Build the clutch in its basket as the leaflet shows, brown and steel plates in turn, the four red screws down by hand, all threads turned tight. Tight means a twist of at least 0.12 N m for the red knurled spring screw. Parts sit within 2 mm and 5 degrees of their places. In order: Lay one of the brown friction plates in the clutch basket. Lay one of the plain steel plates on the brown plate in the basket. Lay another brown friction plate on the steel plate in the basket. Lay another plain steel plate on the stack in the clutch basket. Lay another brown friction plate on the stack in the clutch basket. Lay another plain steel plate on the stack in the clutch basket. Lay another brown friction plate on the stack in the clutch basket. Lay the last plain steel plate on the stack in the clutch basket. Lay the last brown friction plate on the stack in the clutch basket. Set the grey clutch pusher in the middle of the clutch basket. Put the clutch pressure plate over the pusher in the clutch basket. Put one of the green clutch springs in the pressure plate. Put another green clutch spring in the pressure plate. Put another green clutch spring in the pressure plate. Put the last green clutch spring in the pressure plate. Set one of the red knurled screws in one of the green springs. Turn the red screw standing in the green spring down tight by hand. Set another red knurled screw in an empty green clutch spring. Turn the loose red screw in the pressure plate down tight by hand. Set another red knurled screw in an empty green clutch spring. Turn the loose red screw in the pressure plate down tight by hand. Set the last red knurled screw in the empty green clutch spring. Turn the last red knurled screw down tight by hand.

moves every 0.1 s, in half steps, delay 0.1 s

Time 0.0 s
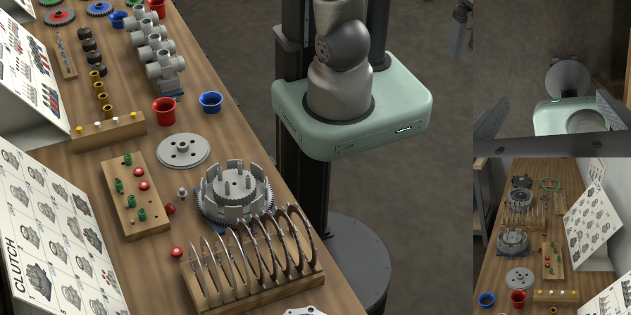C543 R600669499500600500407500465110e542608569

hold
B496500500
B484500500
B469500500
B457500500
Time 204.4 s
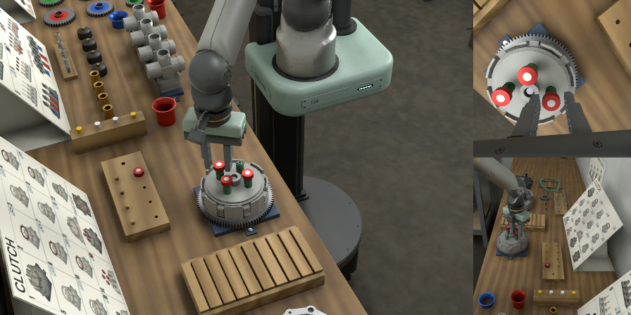C543 R481732496500600500401500490030e517618557

R500500500500386500500
R500500500500384500500
R500500500500384500500
R500500500501386499500
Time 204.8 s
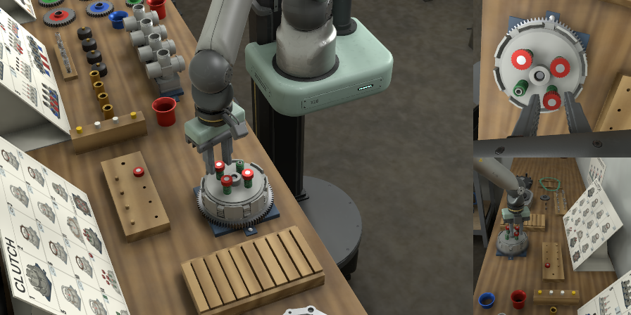C543 R481732496500600500437500423030e512617560

R500500500501386499500
R500500500500386500500
R500500500499386499500
R500500500499386499500
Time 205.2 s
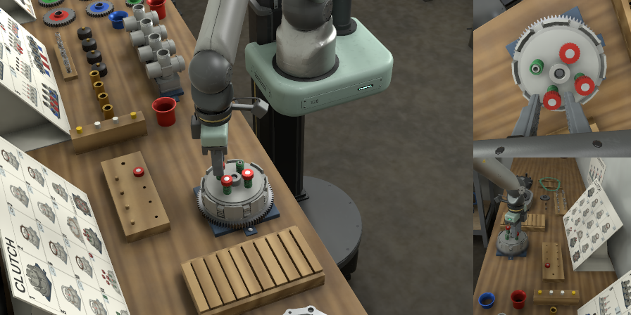C543 R481732496500600500530500405030e508618562

R500500500500386500500
R500500500500384500500
R500500500500392500500e471504512
R499500501500436500500
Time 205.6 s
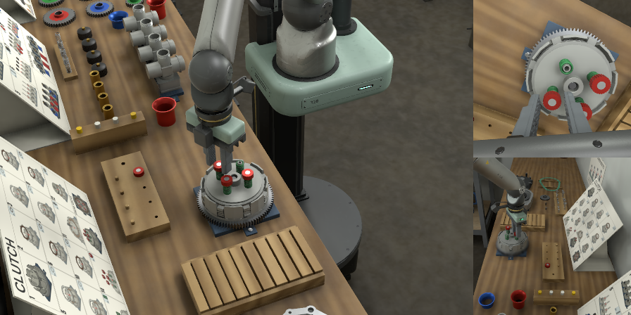C543 R481732496500600500588501452030e503618564

R500500500500480500470
hold
hold
hold
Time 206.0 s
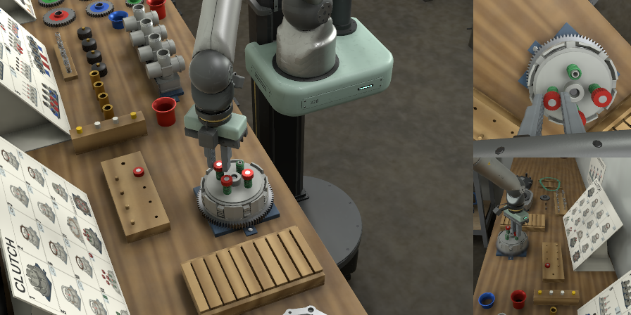C543 R481732496500600501592501460021e502618564

R497500500500508500500
R497500500500550500500
R497502500500594500500
R497502500500612500500
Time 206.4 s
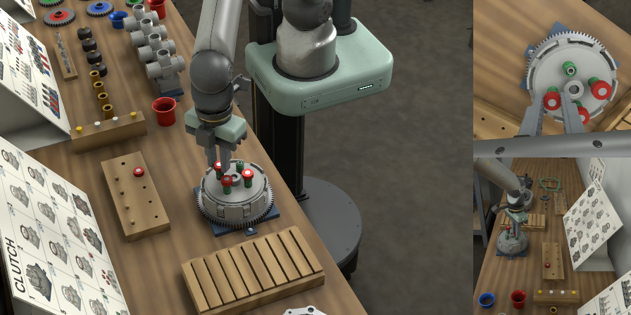C543 R481732496500600501571500430021e504618563

R497502500500616500500
R497502500499616501500
R497502500500616503500
R497502500501618501500
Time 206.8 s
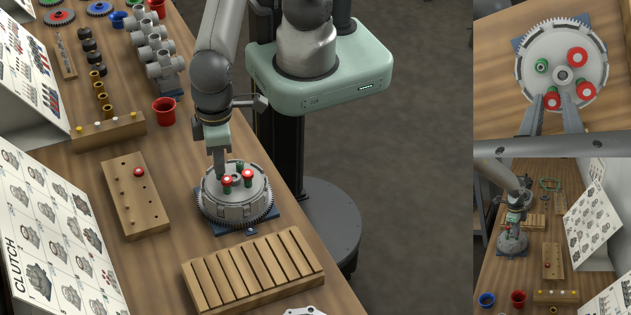C543 R481732496500600500491500400021e509618561

R497502500500618500500
R499502501500616500500
R499502501501616501500
R499502501501616501500
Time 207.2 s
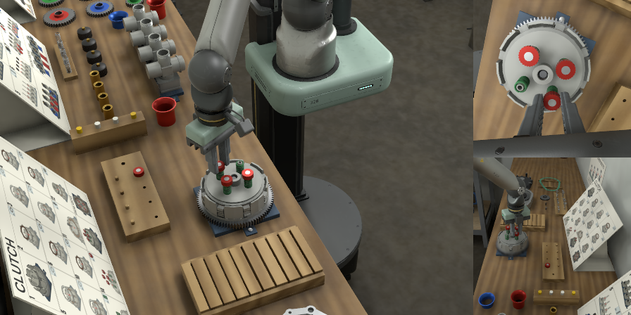C543 R481732496500600500411500454021e513617559

R499502501501616501500
R499502501501616501500
R499502501500616500500
R499502501500614500500
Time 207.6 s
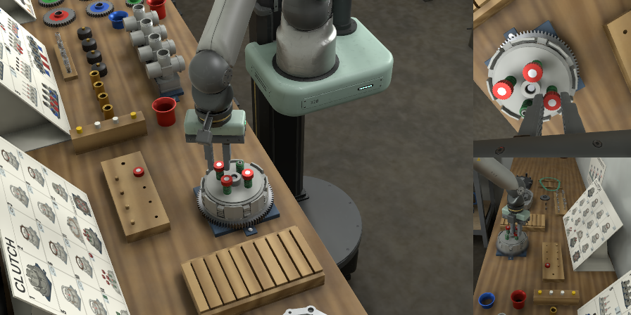C543 R481732496500600500405500531021e518618557

R499502501501614501500
R499502501501616501500
R499502501500616500500
R499502501500614500500
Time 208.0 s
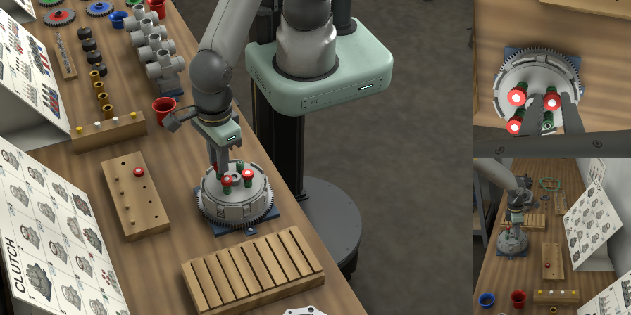C543 R481732496500600500464500593021e523618554

R499502501501614501500
R499502501501616501500
R499502501501614501500
R499502501501614501500
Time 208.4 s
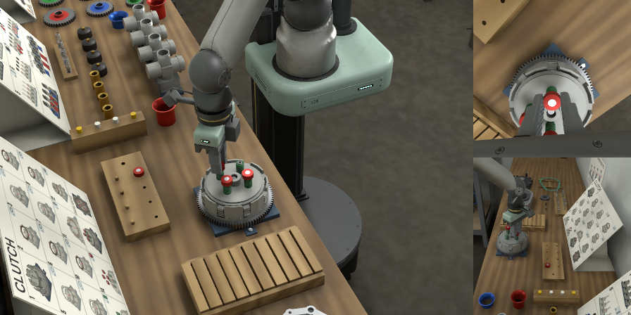C543 R481732496500600500549500587021e528620551

R499502501501614501500e522508486
R497502500501614501500
R499502499500616500500
R500502497499616501500
